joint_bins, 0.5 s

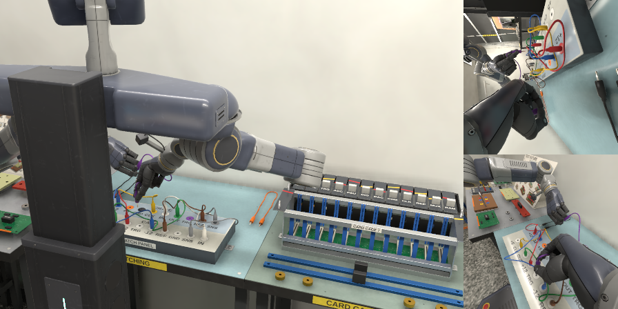R joints 33 65 -101 126 46 -57 70, 266 75 136, -35 34 -87, 77 64 -6, 0, tips 15 38 124, 17 57 125, 7 45 63, -10 43 56, -22 42 51. L joints 65 58 -84 77 118 -84 -154, 469 183 100, 49 -62 -61, 79 62 0, 0, tips 18 -38 106, 20 -51 108, 6 -45 63, -10 -42 56, -22 -42 51. Torso joints 560. Base. Camera -828 -551 787, 88 28 -39, 31 -95 1

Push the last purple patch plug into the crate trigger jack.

140 107 96 112 100 150 119 0 128 128 128 128 128 128 128 128 128 128 128 128 128 128 128 128 128 128 128 128 128 128 0 128 128 128 128 128 128 128 128 128 128 128 128 128 128 128 128 128 128 128
